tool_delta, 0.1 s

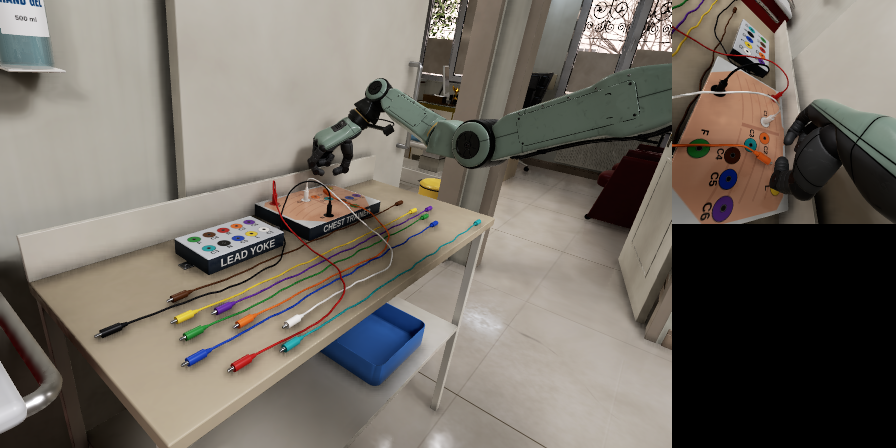R 7 331 1109, -9 98 19, -92 -1 -38, 12, tips 22 34 129, 23 78 131, 8 52 89, -13 49 79. Base. Camera 424, 4 40 92, 100 -9 0

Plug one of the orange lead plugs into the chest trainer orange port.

R498500489500500500499t500500500i500500500m500500499r500500499 B500500500
